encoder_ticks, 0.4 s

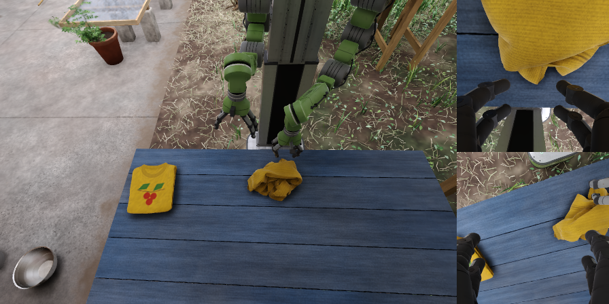R joints 9 -38 94 67 103 165 19, 426 -264 1070, 8 -4 -100, 26 97 -2, 126, tips 18 -74 147, 18 74 147, -18 74 147, -18 -74 147. L joints -37 -11 51 61 136 125 -96, 407 -49 878, 0 0 -100, 1 -100 0, 57, tips 18 36 147, 18 -36 146, -18 -36 146, -18 36 146. Torso joints 796. Base. Camera 984 -219 1750, -55 -8 -83, -6 100 -6
2156,1611,3119,2815,3217,3926,2267,126,18,-74,147,18,74,147,-18,74,147,-18,-74,147,1628,1920,2623,2743,3598,3471,952,57,18,36,147,18,-36,146,-18,-36,146,-18,36,146,796,0,0,2048

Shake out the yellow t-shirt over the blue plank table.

2156,1610,3119,2815,3216,3926,2267,126,18,-74,147,18,74,147,-18,74,147,-18,-74,147,1628,1939,2572,2735,3635,3407,991,57,18,37,147,18,-37,146,-18,-37,146,-18,37,146,796,0,0,2048
